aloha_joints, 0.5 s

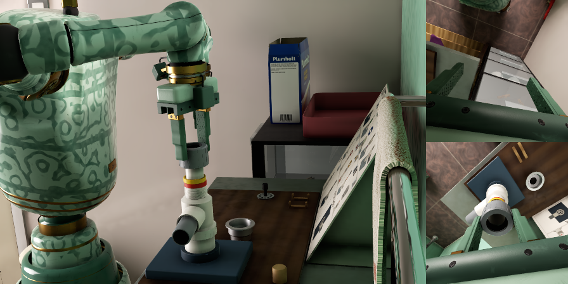R joints 140 72 -123 108 -114 111 -153, 447 -403 237, 0 0 -100, 52 86 0, 50. L joints 104 53 -95 135 123 -105 115, 364 191 153, 0 0 -100, 0 100 0, 110. Torso joints 269. Base. Camera 634 -1375 514, -15 95 -26, 99 14 -6
[1.819, 0.922, -1.666, 2.362, 2.142, -1.828, 2.013, 1.00, 2.450, 1.260, -2.152, 1.877, -1.992, 1.945, -2.671, 0.46, 0.269, 0.000, 0.000, 0.000]

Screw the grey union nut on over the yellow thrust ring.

[1.818, 0.922, -1.666, 2.361, 2.142, -1.828, 2.013, 1.00, 2.434, 1.261, -2.152, 1.869, -1.982, 1.932, -2.672, 0.37, 0.269, 0.000, 0.000, 0.000]
